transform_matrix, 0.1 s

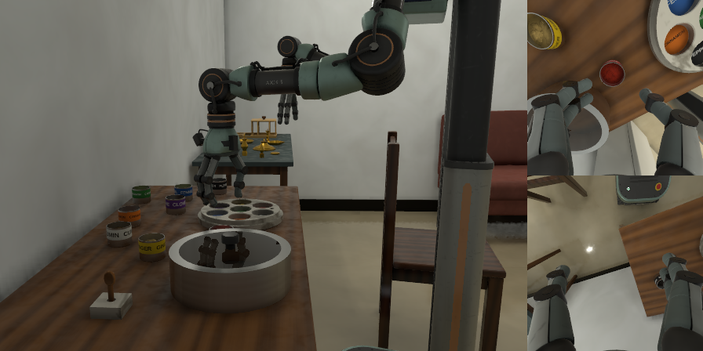R 433 -237 234, 0 0 -100, 0 100 0, 126, tips 0 -75 146, 12 74 147, -12 74 147. L 394 400 122, -1 0 -100, -38 -92 0, 67, tips 0 44 146, 12 -40 147, -12 -40 147. Base. Camera -14 1286 373, 33 -92 -21, -94 -33 -1
right matrix: -1.000 0.000 -0.002 0.433 0.000 1.000 -0.002 -0.237 0.002 -0.002 -1.000 0.234; gripper: 0.126; thumb: 0.000 -0.075 0.146; index: 0.012 0.074 0.147; middle: -0.012 0.074 0.147
left matrix: 0.925 -0.381 -0.006 0.394 -0.381 -0.925 -0.002 0.400 -0.005 0.004 -1.000 0.122; gripper: 0.067; thumb: 0.000 0.044 0.146; index: 0.012 -0.040 0.147; middle: -0.012 -0.040 0.147
base: 0.000 0.000 0.000

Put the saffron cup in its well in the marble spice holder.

right matrix: -1.000 0.000 -0.001 0.433 0.000 1.000 -0.001 -0.237 0.001 -0.001 -1.000 0.234
left matrix: 0.907 -0.421 0.000 0.399 -0.421 -0.907 0.003 0.404 -0.001 -0.002 -1.000 0.092; gripper: 0.059; thumb: 0.000 0.041 0.146; index: 0.012 -0.039 0.147; middle: -0.012 -0.039 0.147
